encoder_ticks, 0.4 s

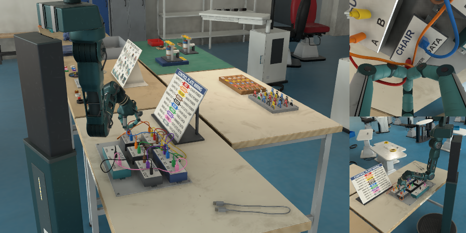R joints -44 3 112 -35 -88 -119, 386 214 908, 9 11 -99, -93 36 -5, 0, tips 0 -9 137, 5 3 135, -8 5 137. Torso joints 757. Base. Camera -682 -1389 1744, 60 70 -37, 76 -65 0
1543,2084,3324,1650,1043,693,0,0,-9,137,5,3,135,-8,5,137,757,0,0,2048

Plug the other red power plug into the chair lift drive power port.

1544,2081,3322,1650,1048,695,0,0,1,130,-5,-3,127,5,-2,127,757,0,0,2048
